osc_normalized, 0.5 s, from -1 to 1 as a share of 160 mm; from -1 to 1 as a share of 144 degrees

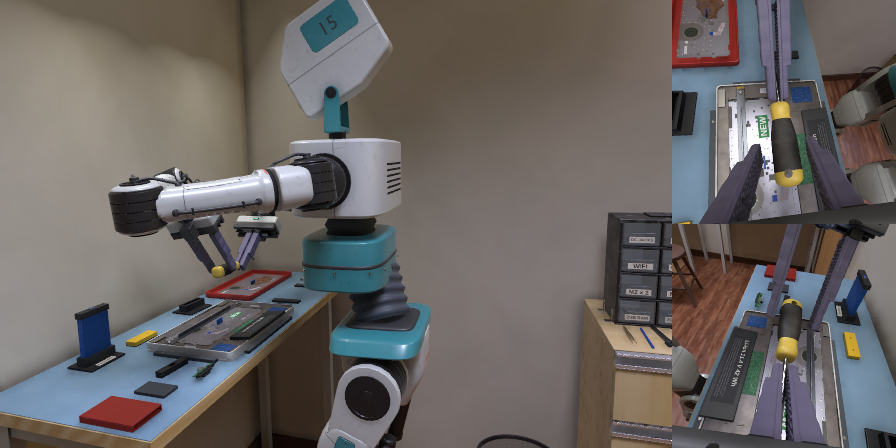R 373 -45 160, 1 78 -63, 100 -1 0, 5. L 378 45 177, -17 -50 -85, -98 2 18, 52. Base. Camera -277 1112 449, 30 -94 -14, -95 -30 -2

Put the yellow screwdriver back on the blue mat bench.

[0.000, 0.000, 0.000, 0.000, 0.000, 0.000, 0.99, -0.012, -0.017, -0.042, 0.004, -0.001, 0.000, 0.82, 0.000, 0.000, 0.000]
